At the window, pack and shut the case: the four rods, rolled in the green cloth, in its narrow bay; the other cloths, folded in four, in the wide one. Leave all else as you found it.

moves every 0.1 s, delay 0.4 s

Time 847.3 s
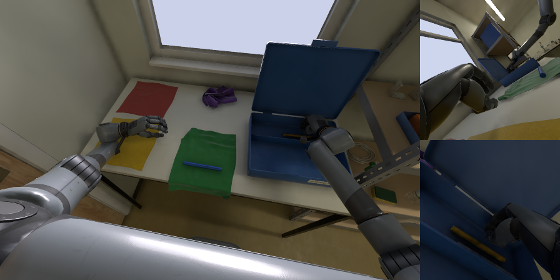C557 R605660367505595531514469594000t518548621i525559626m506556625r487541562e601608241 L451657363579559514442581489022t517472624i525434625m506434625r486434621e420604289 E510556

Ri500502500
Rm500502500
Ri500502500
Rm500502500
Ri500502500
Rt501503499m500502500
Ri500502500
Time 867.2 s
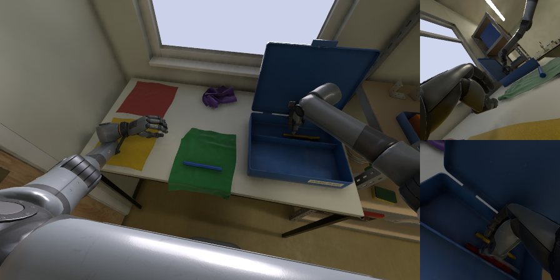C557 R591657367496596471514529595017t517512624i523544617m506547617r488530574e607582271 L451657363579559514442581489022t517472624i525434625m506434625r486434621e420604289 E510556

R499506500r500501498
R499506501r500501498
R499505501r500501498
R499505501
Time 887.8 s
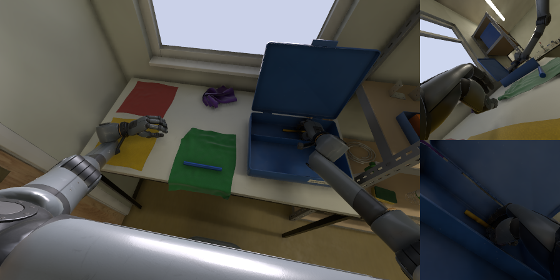C557 R605669365504596529514471595014t520555617i527586625m506585625r488533568e606603244 L451657363579559514442581489022t517472624i525434625m506434625r486434621e420604289 E510556

Ri499495501
Ri499495501
Ri499493500m500498500
Ri499492500m500497500
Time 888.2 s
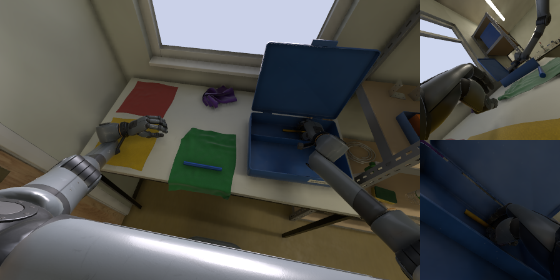C557 R605669365504596529514471595012t520555617i527584625m506585624r488533568e606603244 L451657363579559514442581489022t517472624i525434625m506434625r486434621e420604289 E510556

Rt501500499i499493500
Rt501501498
Rt502502497m500498500
Rt502504497m500498500
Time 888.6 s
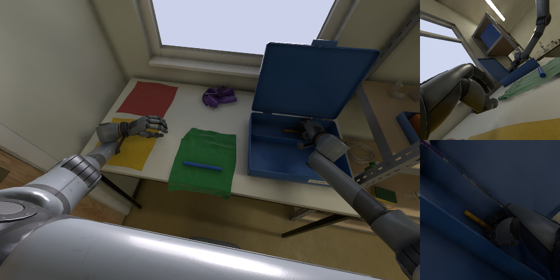C557 R605669365504596529514471595008t520555617i526579626m506581626r488533568e606603244 L451657363579559514442581489022t517472624i525434625m506434625r486434621e420604289 E510556

Rt502505497
Rt501505498m500497500
hold
hold
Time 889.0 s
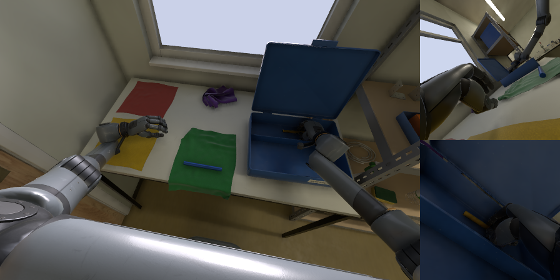C557 R605669365504596529514471595007t520554616i526576626m506578626r488533568e606603244 L451657363579559514442581489022t517472624i525434625m506434625r486434621e420604289 E510556

hold
hold
hold
hold
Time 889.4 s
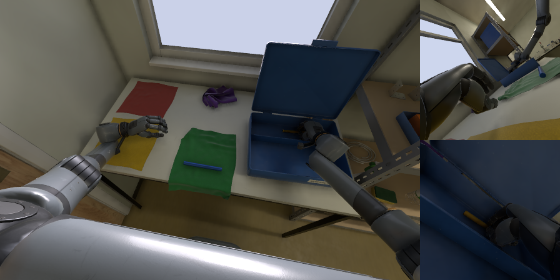C557 R605669365504596529514471595005t521556616i526576626m506578626r488533568e607603244 L451657363579559514442581490022t517472624i525434625m506434625r486434621e420604289 E510556

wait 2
Rt499499501i501508500m500507500
Rt499499502i501510500m500508500
Rt498498503i501510500m500508500
Rt499499502m500504500
Rt500499500i500500499m500500499
Rt501500499i500497500m500498500
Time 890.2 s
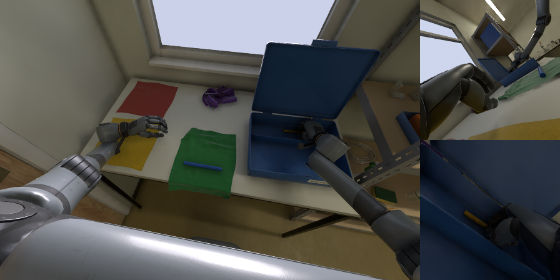C557 R605669365504596529514471595008t521556616i526580627m506581626r488533568e607603244 L451657363579559514442581489022t517472624i525434625m506434625r486434621e420604289 E510556

Rt502500498m500498500
Rt501500499i500498500
Rm500499500
hold
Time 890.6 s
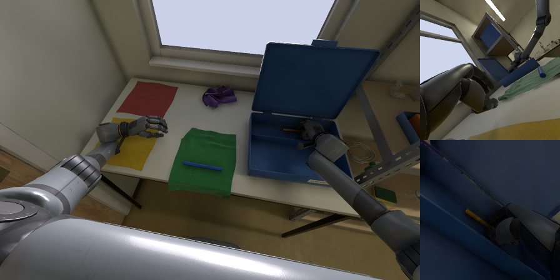C557 R605669365504596529514471595014t520555617i527586626m506586626r488533568e607603243 L451657363579559514442581490022t517472624i525434625m506434625r486434621e420604289 E510556

hold
hold
R500501500501500499500t499500500i500501499m500500499
R500502500503500499500m500501499
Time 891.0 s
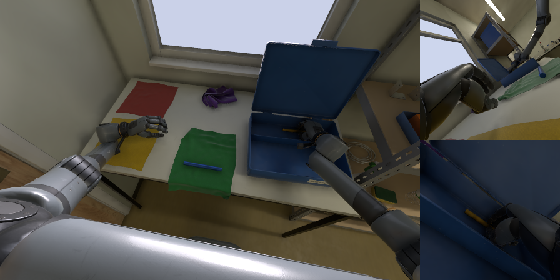C557 R605669365504596529514471595012t521555616i527583626m506584626r488533568e606603244 L451657363579559514442581489022t517472624i525434625m506434625r486434621e420604289 E510556

R500503500505500499500m500501499
R500504500507500499500t500500501
R500505500507500499500m500502499
R500504499506500499500m500504499
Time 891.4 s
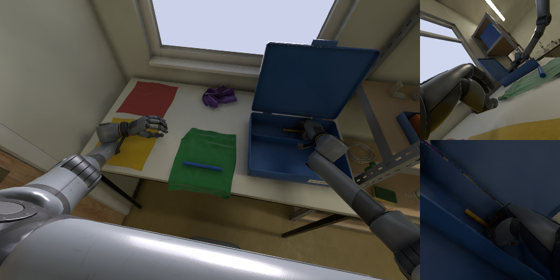C557 R605669365505595529513470595012t521555616i527583626m506584626r488533568e606603243 L451657363579559514442581489022t517472624i525434625m506434625r486434621e420604289 E510556

Rm500506499
Rt500497501m500508500
Rt501495502m500510501
R500503498t501493501
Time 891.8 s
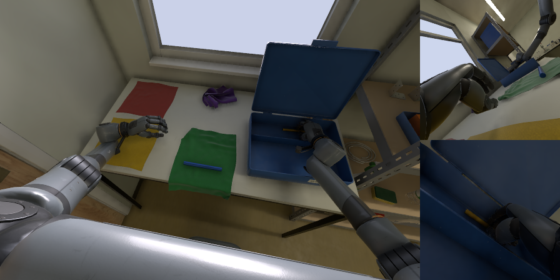C557 R606670366506592538513462591010t520557616i527584625m506582625r488533568e600609241 L451657363579559514442581489022t517472624i525434625m506434625r486434621e420604289 E510556

hold
hold
Rt498495503m500505501
R500504497t497493505m500508501
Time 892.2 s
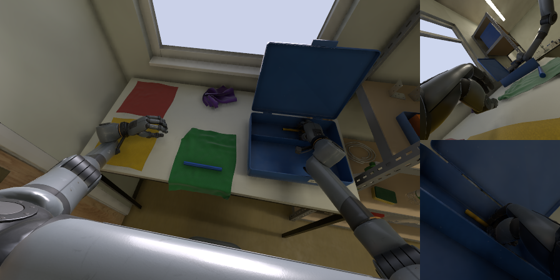C557 R606670366506592539513461591009t521557616i527584625m506583624r488533568e599610241 L451657363579559514442581489022t517472624i525434625m506434625r486434621e420604289 E510556

Rt497491505m500510501
Rt497491504m500510501
Rt498491503
Rt499490503m500509500
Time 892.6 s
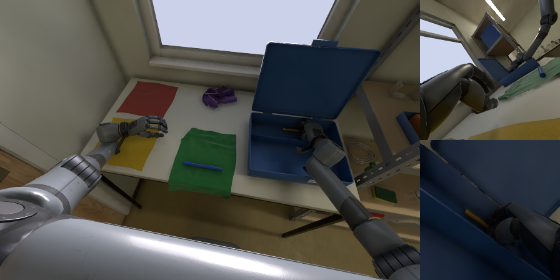C557 R606670366506592539513460591009t521557616i527584625m506581625r488533568e598610241 L451657363579559514442581489022t517472624i525434625m506434625r486434621e420604289 E510556

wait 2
Rt501500500m500504500
Rt502500499m500506499
Ri500499500m500504499
Rt502498500i499492500m500494501
Rt501495502i499494501
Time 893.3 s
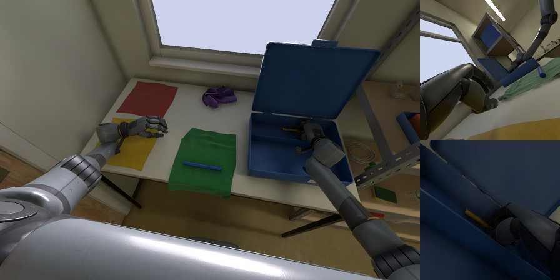C557 R606670366506592539513460591011t520555617i527584625m506582625r488533568e598610240 L451657363579559514442581489022t517472624i525434625m506434625r486434621e420604289 E510556

Rt500492503i499494501
Rt498492503i499495501
Rt497493503i499493500m500496500
Rt496496502i499493500m500496500
